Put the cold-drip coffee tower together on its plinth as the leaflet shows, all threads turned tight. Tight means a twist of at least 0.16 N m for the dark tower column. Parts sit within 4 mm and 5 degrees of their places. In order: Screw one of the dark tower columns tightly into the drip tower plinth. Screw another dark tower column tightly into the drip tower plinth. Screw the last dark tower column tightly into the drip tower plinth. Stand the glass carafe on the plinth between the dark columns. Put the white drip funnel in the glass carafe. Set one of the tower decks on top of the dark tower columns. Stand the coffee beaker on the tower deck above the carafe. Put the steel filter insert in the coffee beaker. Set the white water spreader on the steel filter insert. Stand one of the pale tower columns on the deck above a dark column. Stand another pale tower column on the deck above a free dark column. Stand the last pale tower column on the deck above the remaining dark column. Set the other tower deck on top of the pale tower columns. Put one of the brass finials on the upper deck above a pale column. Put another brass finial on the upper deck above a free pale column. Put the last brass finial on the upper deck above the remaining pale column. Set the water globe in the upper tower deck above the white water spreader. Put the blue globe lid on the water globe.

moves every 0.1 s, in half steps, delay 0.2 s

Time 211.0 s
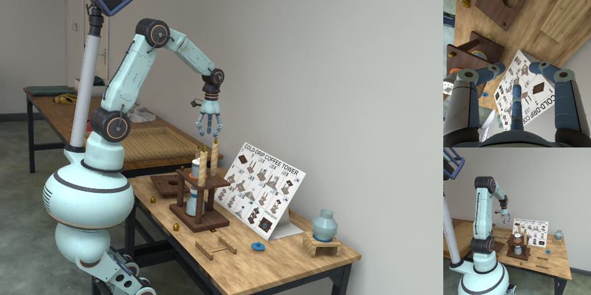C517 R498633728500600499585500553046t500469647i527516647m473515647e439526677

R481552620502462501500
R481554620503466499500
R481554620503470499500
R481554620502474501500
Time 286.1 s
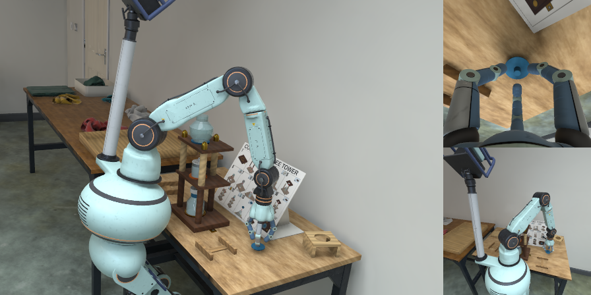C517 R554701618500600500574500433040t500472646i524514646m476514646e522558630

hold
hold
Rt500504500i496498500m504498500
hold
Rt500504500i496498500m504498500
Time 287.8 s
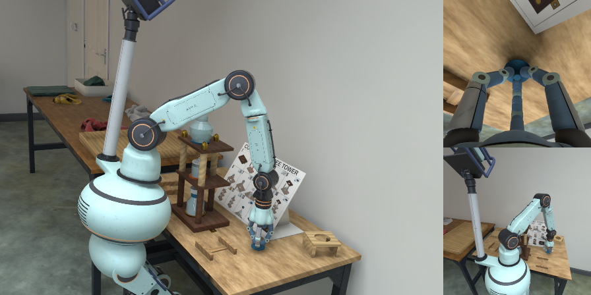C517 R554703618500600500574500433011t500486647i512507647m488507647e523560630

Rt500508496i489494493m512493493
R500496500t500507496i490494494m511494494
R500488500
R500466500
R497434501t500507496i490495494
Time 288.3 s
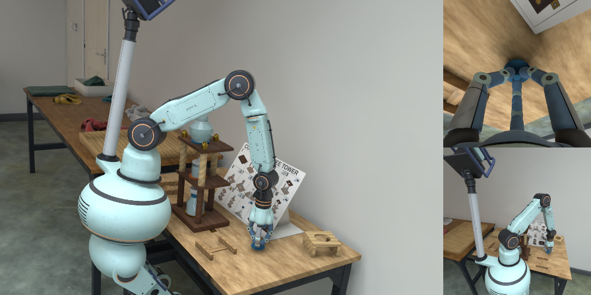C517 R554703618500600500574500433009t500487646i511506647m489506646e523559630

R491406505
R485388511t500508496i489494494m511494494
R478384517t500509496i488493493m513493493
R471384522t500510495i487493492m514493492
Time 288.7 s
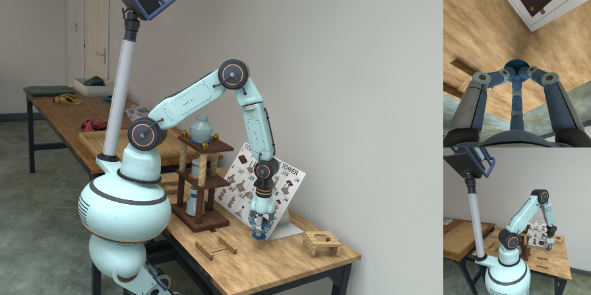C517 R553689618501600500574500433009t500487646i511506646m489506646e515549632

R463386530
R457392534
R451394538
R445396542
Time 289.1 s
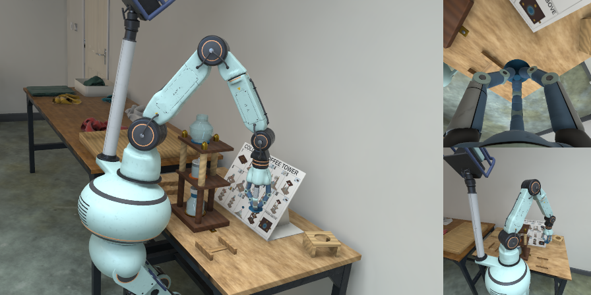C517 R548667622501600500574499433009t500487646i511506646m490506646e495532637

R441400547501502503500
R440404548
R438404549
R438404549
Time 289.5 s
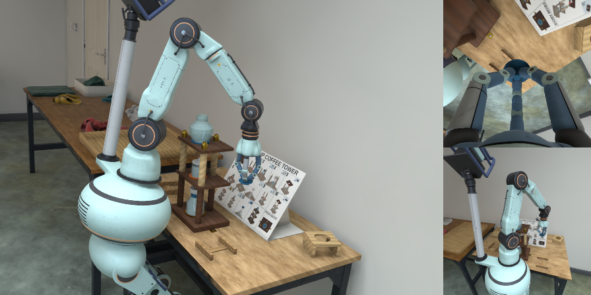C517 R535641632501600500573499432009t500488646i511506646m490506646e470521642

R438404549
R438406549
R438404549
R438404549
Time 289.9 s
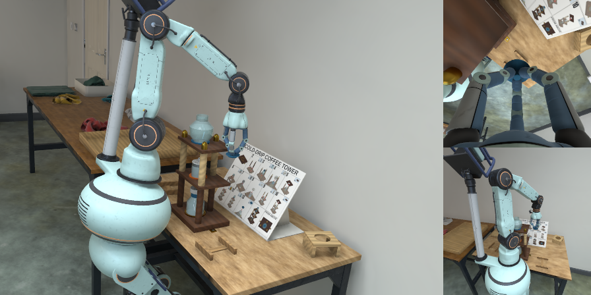C517 R521620642501600500573499432009t500488646i511506646m490506646e444518643

R438406549
R440414548
R450432542
R465456531502502501500
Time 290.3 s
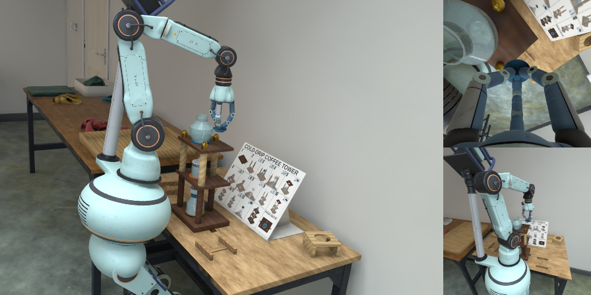C517 R507600652501600500573499432009t500488646i511506646m490506646e423520637

R481478518
R492492508501500503500
R498500504
hold
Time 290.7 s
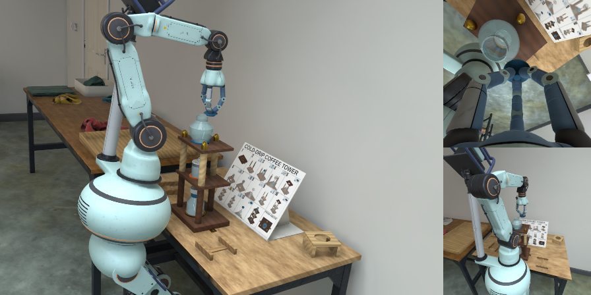C517 R499589658501600500573499431009t500488646i511506646m490506646e417522628

hold
hold
R487502520
R474504541
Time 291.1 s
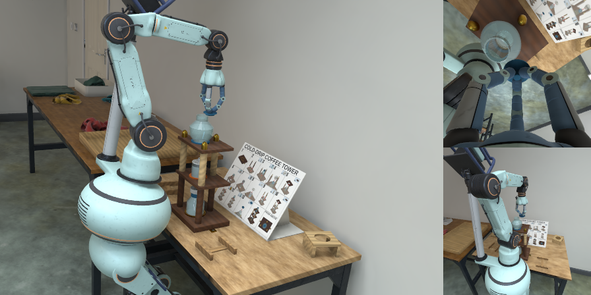C517 R499589659500600500573500431009t500488646i511506646m490506646e417522628

R467506547
R469508543
R482510527
R496512509
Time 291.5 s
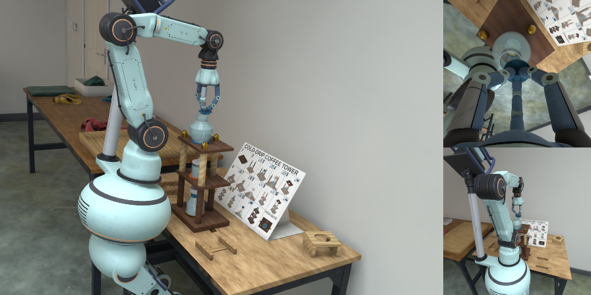C517 R493590667500600500573500431009t500488646i511506646m490506646e420522621

R499518502
R498522499
R500514500
R500506500
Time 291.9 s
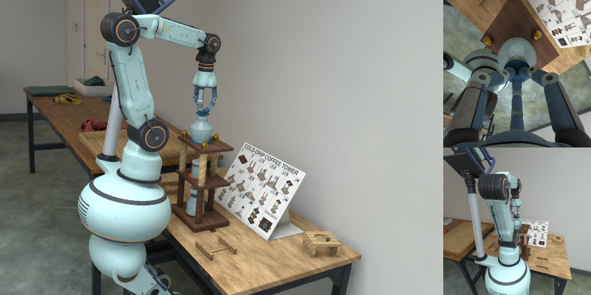C517 R492594669500600500573500431009t500488646i511506646m490506646e422522617

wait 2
R500500500t500505498i493497497m507497497
Rt500500501i499500500m501500500
Rt500498500i502501500m498501500
Rt500496500i503502500m496502500
Rt500492499i507504499m493504499
Rt500492500i507504500m492505500
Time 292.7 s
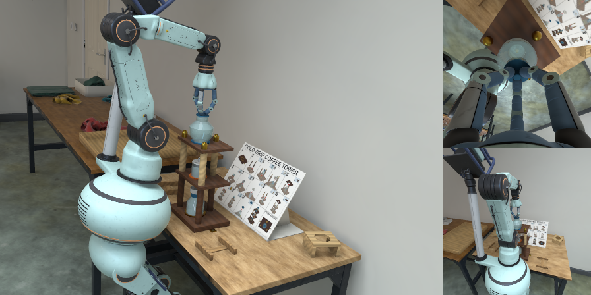C517 R492595669500600500573500431012t500486646i513507647m488507647e422522617

hold
R500496500t500493501i506504501m494504501
R500486500t500482500i514509500m484510500
R502474496t500485500i513508500m486508500
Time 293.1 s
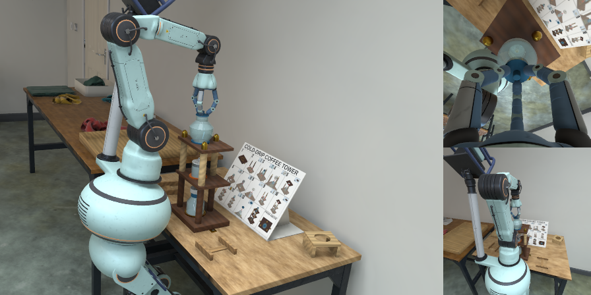C517 R492595669500600500573500431028t500478646i519511646m481511646e422522617

R502472486m490506500
R502474470m496502500
R505474443m499500500
R507474423
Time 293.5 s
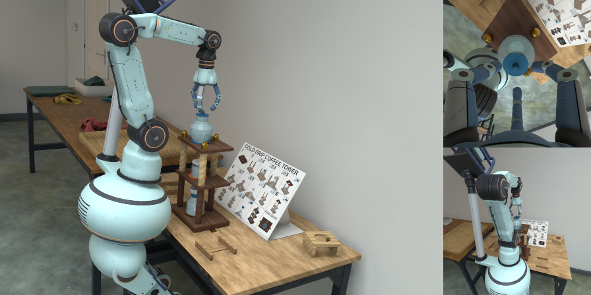C517 R492590668500600500573500431058t500462646i531518646m468519646e420522618

R508476414
R508478414
R506484429
R505490452
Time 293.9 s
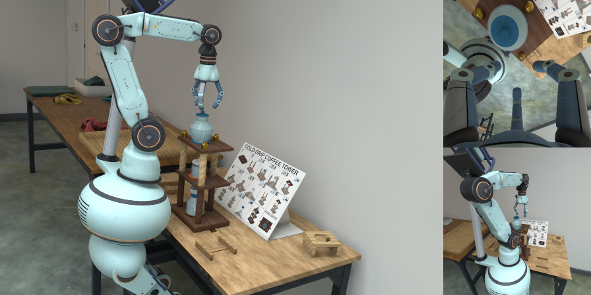C517 R494584650500600501573501431060t500462646i533519646m467519646e409525632

R504496476
hold
R499500497
R500500500498500499500
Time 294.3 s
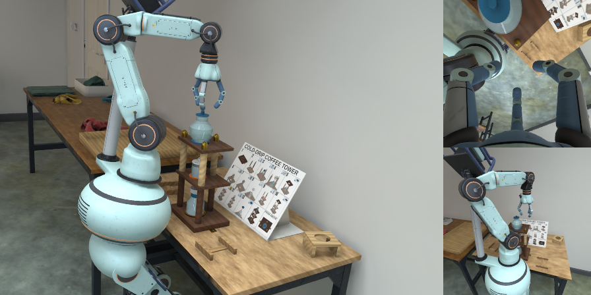C517 R495582642500600501573501431060t500462646i533519646m467519646e408526646

R500500500
hold
hold
hold
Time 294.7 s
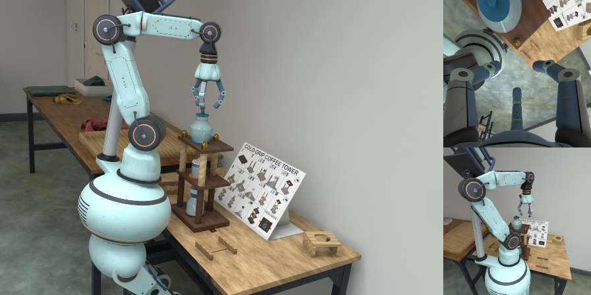C517 R495582642500600500573500431060t500462646i533519646m467519646e408526646

hold
hold
hold
hold
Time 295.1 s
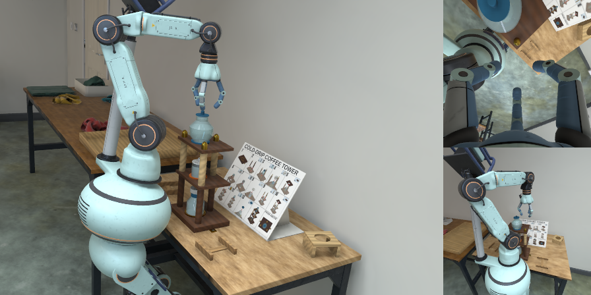C517 R495582642500600500573500431060t500462646i533519646m467519646e408526646

hold
hold
hold
hold
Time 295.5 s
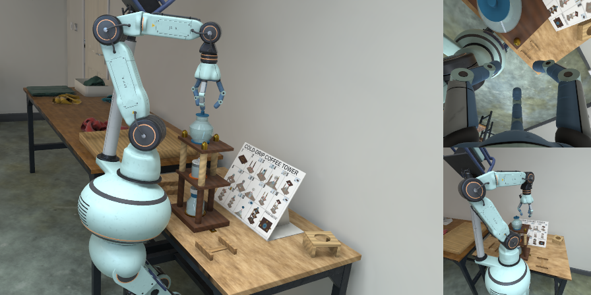C517 R495582642500600500573500431060t500462646i533519646m467519646e408526646

done
